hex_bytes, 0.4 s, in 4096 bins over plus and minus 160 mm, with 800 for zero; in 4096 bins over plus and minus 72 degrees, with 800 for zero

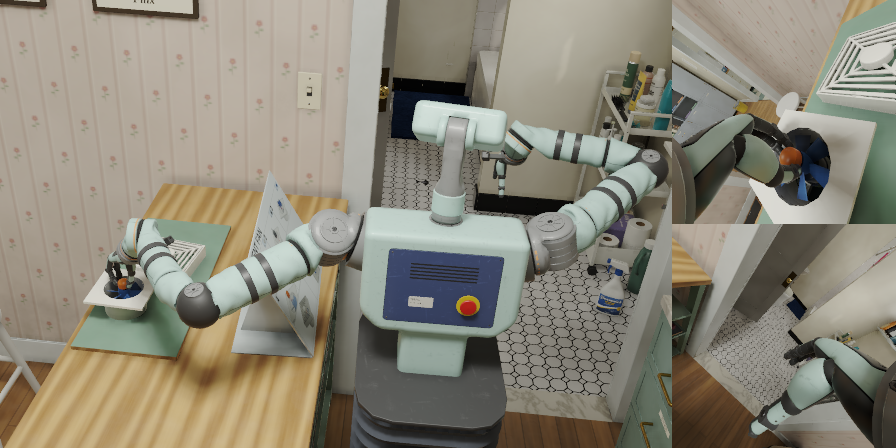R 470 935 1752, 0 100 0, 7 0 100, 81, tips 13 -10 103, 18 89 104, 3 90 105. L -459 1118 1509, 0 100 -1, 83 -1 -56, 19, tips 12 -24 104, 20 -56 105, 4 -55 105. Base. Camera 1207, 3 52 85, 100 -5 0

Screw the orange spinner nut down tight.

8008008008008008000008008008008008008008008008007FB7FF8077F97FFD33F14800800800800800800800800800800800800
